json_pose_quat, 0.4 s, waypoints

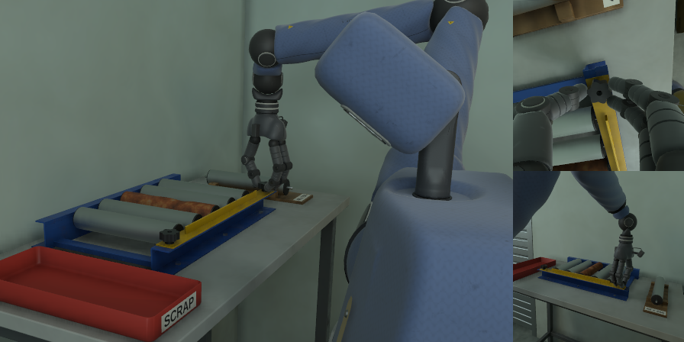R 394 -747 82, 0 -1 -100, -88 47 0, 29, tips 0 -27 177, 15 24 178, -15 24 178. Base. Camera 118 646 416, 20 -96 -21, -98 -22 3
{"arm": {"position": [0.394, -0.747, 0.082], "rotation": [0.003, 0.515, -0.857, 0.001], "gripper": 0.029, "thumb": [0.000, -0.027, 0.177], "index": [0.015, 0.024, 0.178], "middle": [-0.015, 0.024, 0.178]}, "base": [0.000, 0.000, 0.000]}

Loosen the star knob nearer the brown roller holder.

{"arm": {"position": [0.393, -0.747, 0.082], "rotation": [0.003, 0.707, -0.707, 0.001], "gripper": 0.008, "thumb": [0.000, -0.001, 0.166], "index": [0.015, 0.007, 0.171], "middle": [-0.015, 0.008, 0.172]}}
